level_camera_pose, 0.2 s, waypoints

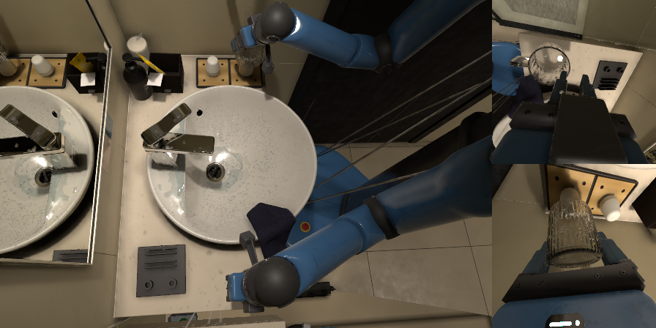R 69 753 621, -20 86 46, -92 1 -40, 83. L 44 760 -40, -21 97 -11, -98 -22 -3, 28. Camera 909, 7 95 32, 100 -8 0
R517688405480586546408501460083 L511690240479597489402478497028

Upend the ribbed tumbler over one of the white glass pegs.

R517689405480586546408501460060 L511691240481598490402480497028
